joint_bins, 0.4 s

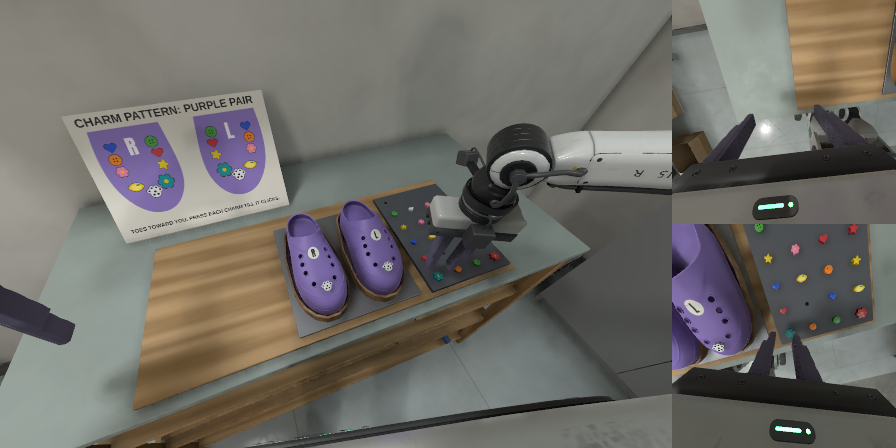R joints 105 60 -114 123 -92 75 73, 389 -254 902, 5 1 -100, -21 -98 -2, 31. L joints 107 94 -85 135 -75 106 -124, 271 368 1022, 0 0 -100, 22 -98 0, 110. Torso joints 368. Base. Head -7 49. Camera 147 -9 1334, 65 -8 -76, -12 -99 0

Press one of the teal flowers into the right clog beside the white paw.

117 125 124 116 126 123 135 61 128 128 128 128 128 128 128 219 128 128 128 128 128 128
